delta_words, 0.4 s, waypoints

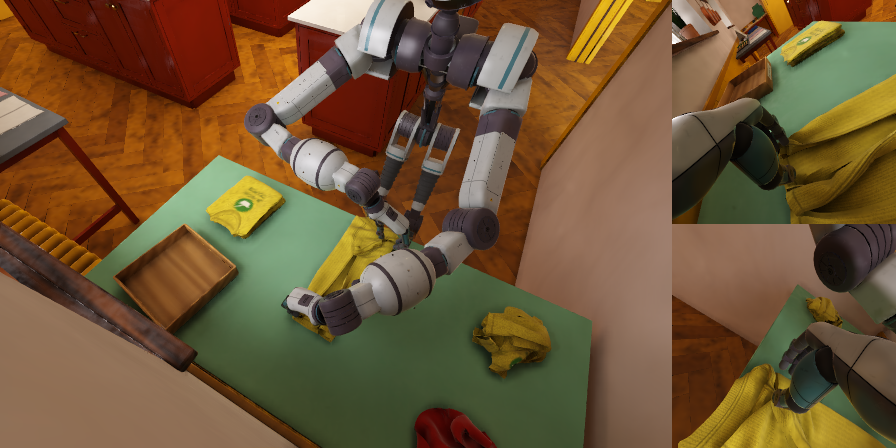R 208 921 589, 0 100 -1, 87 -1 -48, 38, tips 21 29 154, 30 87 155, 6 87 154. L -64 934 330, 0 100 0, 88 0 -48, 38, tips 21 -29 153, 30 -87 154, 6 -87 155. Base. Camera 974, 2 82 58, 100 -2 0

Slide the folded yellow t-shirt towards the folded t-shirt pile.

R right 8 up 40 near 4 tipaway 1 cw 2t500500500i500501500m500501500 L right 13 up 38 near 4 close 1t500500500i500499500m500500500
